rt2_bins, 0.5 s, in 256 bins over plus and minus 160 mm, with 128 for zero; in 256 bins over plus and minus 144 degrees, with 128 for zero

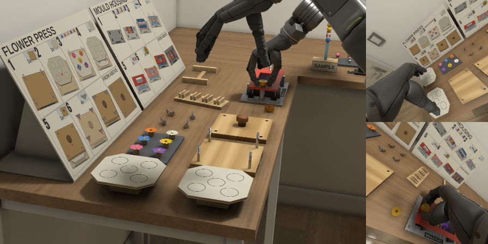R 489 -187 865, 0 1 -100, 100 -6 0, 18, tips 14 31 124, 24 64 125, 6 64 125, -10 42 56, -22 42 51. L 499 307 1059, 0 0 -100, -100 0 0, 96, tips 15 12 123, 21 -106 124, 4 -106 125, -13 -107 122, -28 -104 102. Base. Camera 333 1353 1340, 23 -90 -37, -97 -25 3

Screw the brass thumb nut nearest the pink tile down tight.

0 129 129 128 128 128 72 248 128 132 126 128 126 127 128 127 127 128 128 128 128 128 128 128 128 128 128 128 128 0 128 128 128 128 128 128 128 128 128 128 128 128 128 128 128 128 128 128
